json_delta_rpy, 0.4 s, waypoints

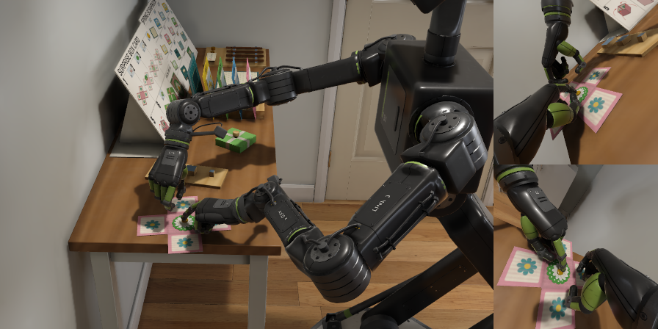R 586 4 836, 1 3 -100, 27 96 3, 16, tips 17 25 106, 17 69 107, 6 44 74, -10 40 66, -22 39 60. L 512 63 798, 33 -12 -94, -88 32 -35, 0, tips 33 -78 95, 29 -109 122, 5 -40 64, -10 -38 58, -22 -37 55. Base. Camera 419 1108 1626, 0 -85 -52, -100 -1 2

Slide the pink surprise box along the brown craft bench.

{"right": {"position": {"x": 10.1, "y": -11.2, "z": 1.0}, "rotation": {"roll": 0.3, "pitch": -0.2, "yaw": -15.2}, "thumb": {"thumb_x": -0.1, "thumb_y": -0.1, "thumb_z": 0.0}, "index": {"index_x": -0.5, "index_y": -0.1, "index_z": -0.1}, "middle": {"middle_x": 0.0, "middle_y": -0.4, "middle_z": -0.4}, "ring": {"ring_x": -0.1, "ring_y": 0.2, "ring_z": -0.7}, "little": {"little_x": 0.2, "little_y": 0.0, "little_z": 0.1}}, "left": {"position": {"x": 1.5, "y": -0.9, "z": -8.8}, "thumb": {"thumb_x": -0.1, "thumb_y": -0.2, "thumb_z": 0.2}, "index": {"index_x": 0.0, "index_y": 0.6, "index_z": 0.3}, "middle": {"middle_x": 0.0, "middle_y": 0.0, "middle_z": 0.5}, "ring": {"ring_x": -0.1, "ring_y": -0.1, "ring_z": -0.1}, "little": {"little_x": 0.5, "little_y": -0.3, "little_z": 0.2}}, "base": {"forward": -0.1, "left": 0.0, "turn_left": 0.0}}
